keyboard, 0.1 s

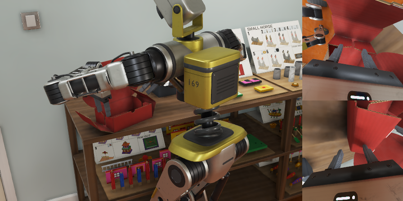R -55 620 1611, -71 70 5, -47 -42 -78, 60. L -237 638 1424, 10 99 10, -66 -1 75, 58. Base. Camera 718, -2 38 92, 100 4 0

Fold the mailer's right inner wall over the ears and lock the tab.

R> a9 f2 s8 x1
